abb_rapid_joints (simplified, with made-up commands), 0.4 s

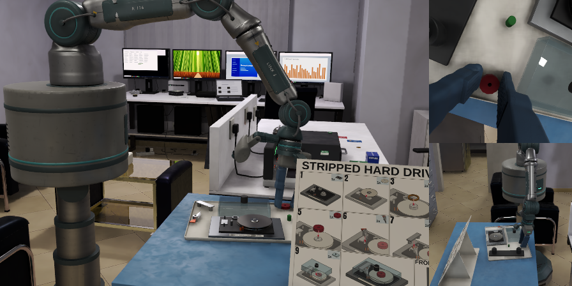R joints 30 75 73 -18 39 -87, 540 -345 20, -18 -12 -98, -94 30 14, 27. Torso joints 345. Base. Camera -5 -1391 450, 31 92 -22, 95 -32 1
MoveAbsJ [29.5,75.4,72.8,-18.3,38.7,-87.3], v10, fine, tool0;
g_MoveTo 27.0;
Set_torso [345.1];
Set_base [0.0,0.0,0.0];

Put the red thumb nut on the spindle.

MoveAbsJ [32.7,67.5,81.2,-19.9,37.0,-92.3], v200, fine, tool0;
g_MoveTo 19.3;
